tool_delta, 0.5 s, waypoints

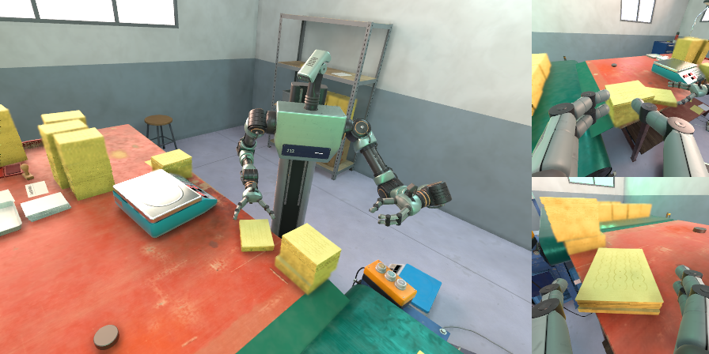R 16 758 971, 14 30 -94, -98 -8 -17, 126, tips 0 -82 141, 12 81 142, -12 81 142. L 426 550 764, -93 25 -28, -29 0 96, 30, tips 0 24 146, 12 -23 147, -12 -23 147. Camera 1591, 4 50 87, 100 -9 0

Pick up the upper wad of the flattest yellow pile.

R484499505t500504503i500496502m500494503 L500500500500500500501t500500500i500500500m500500500
